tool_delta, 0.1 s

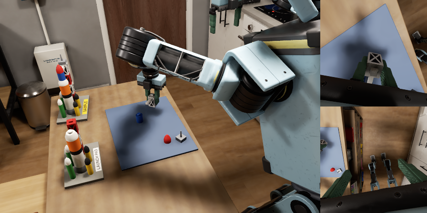R 229 425 1107, 0 100 0, 85 0 52, 110. L -72 700 1026, -1 100 0, 90 1 -44, 29. Base. Camera 768, -3 58 81, 100 6 0

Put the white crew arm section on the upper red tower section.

R500499500 L469488469500500492471 B500500500
